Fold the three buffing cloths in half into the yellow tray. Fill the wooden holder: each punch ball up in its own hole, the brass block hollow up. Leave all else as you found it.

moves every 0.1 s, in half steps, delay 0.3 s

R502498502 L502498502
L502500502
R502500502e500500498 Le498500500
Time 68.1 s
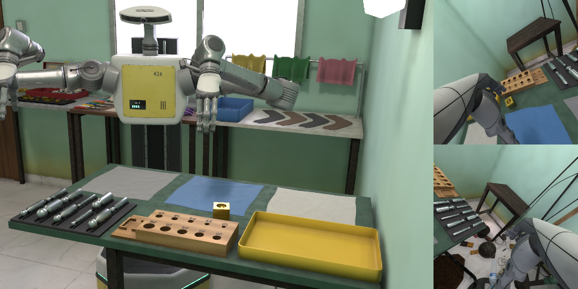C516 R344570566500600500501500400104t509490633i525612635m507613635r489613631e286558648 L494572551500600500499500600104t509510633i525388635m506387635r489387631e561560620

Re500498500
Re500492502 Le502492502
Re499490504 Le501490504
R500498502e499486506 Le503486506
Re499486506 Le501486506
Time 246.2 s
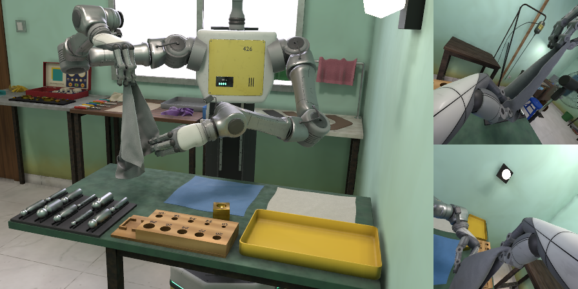C516 R442540539522595478567469433000t517543635i526555636m506552635r489551632e374533637 L459586543417540539542500591000t517458636i526445636m507445637r489449632e584584597

Rt502519493 Lt503477492i496513495
Rt502519493 Lt503477492m499508496
Rt502519493 Lt503477491
Rt502519493 Lt503478492
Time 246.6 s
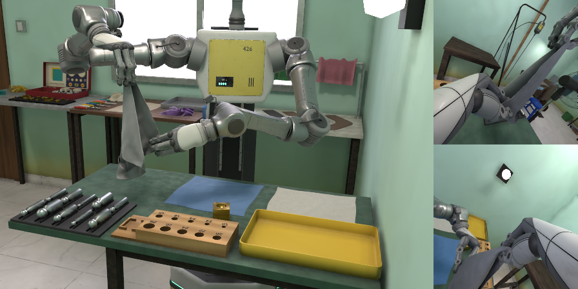C516 R442540539522595478567469433000t517543635i526555636m506552635r489551632e374533637 L459586543417540539542500591000t517458636i525446636m507446637r489449632e584584597

Rt502519493 Lt503478491
Rt502519493 Lt503478491
Rt502519493 Lt503478491
Rt502519493 Lt503477492
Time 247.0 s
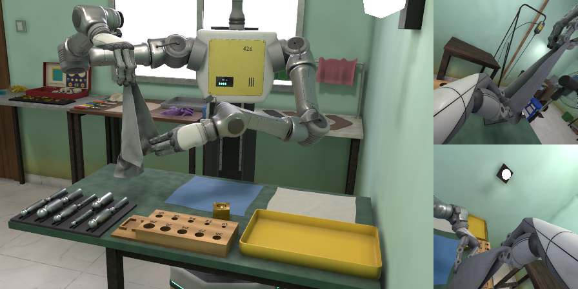C516 R442540539522595478567469433000t517543635i526555636m506552635r489551632e374533637 L459586543417540539542500591000t517457636i525446636m506447636r489449632e584584597

Rt502519493 Lt503477492
Rt502519493 Lt503478492
Rt502519493 Lt503478492
Rt502519493 Lt503478492
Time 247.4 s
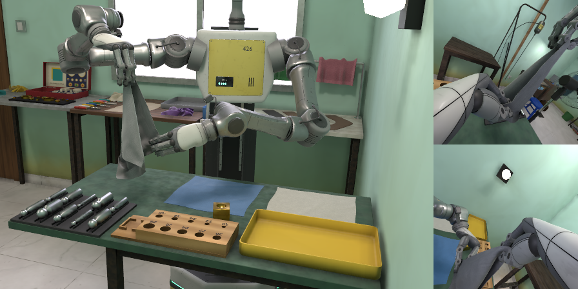C516 R442540539522595478567469433000t517543635i526555636m506552635r489551632e374533637 L459586543417541539542500591000t517457635i525446636m506448636r489449632e584584597

Rt502519493 Lt503478492
Rt502519493 Lt503478492
Rt502519493 Lt503478492
Rt502519493 Lt503478492
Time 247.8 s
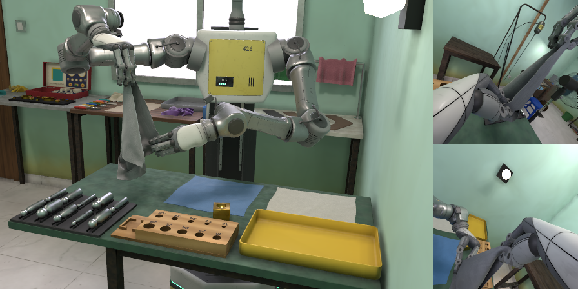C516 R442540539522595478567469433000t517543635i526555636m506552635r489551632e374533637 L459586543417541539542500591000t517456635i525446636m506447636r489449632e584584597

Rt502519493 Lt503478492
Rt502519493 L504498501t503478492
R504500503500504500500t502519493 L508496499499498496500t503478492
R504502501500506500500t502519493 L515494496495496493500t503478492
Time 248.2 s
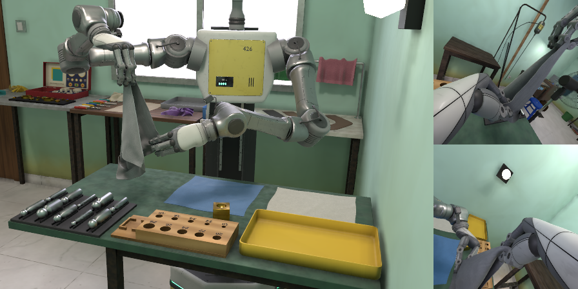C516 R442540539522595478567469433000t517543635i526555636m506552635r489551632e374533637 L459586543417540539542500591000t517456635i525446636m506447636r489449632e584584597

R504504501500510502500t502519493 L521492495493494491500t503478492
R506504501500512502500t502519493 L527492492492494487500t503478492
R506508499500516500500t502519493 L534488489490492484500t503478492
R506510499500520500500t502519493 L536484487488492482500t503479492
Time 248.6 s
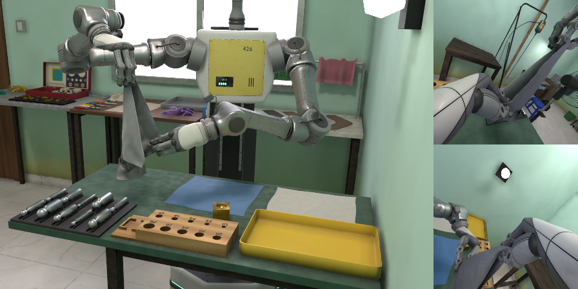C516 R442541539522595478566469431000t517543635i526555636m506552635r489551632e374533637 L460586542418543537541500591000t517456636i525446636m506447636r489449632e584584597

R506512499500522500500t502519493 L539484483487490478500t503478492
R508510497498524500500t502519493 L541480482485488476500t503478492
R508512497500526500500t502519493 L541478482483488475500t503478492
R510514497500526500500t502519493 L541476482484488473500t503478492
